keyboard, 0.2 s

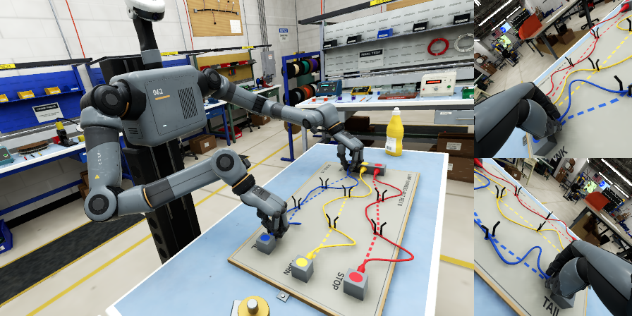R 35 411 529, 1 100 2, 85 1 -52, 4, tips 17 36 123, 24 56 125, 6 56 125, -14 43 56. L 365 410 834, -2 100 -3, -66 1 75, 3, tips 17 -34 124, 24 -54 125, 6 -54 126, -13 -41 61. Base. Camera 454, -5 35 94, 99 16 0

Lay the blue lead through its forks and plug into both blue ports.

R> a3 s3 x4 L> d2 f1 w4 x3
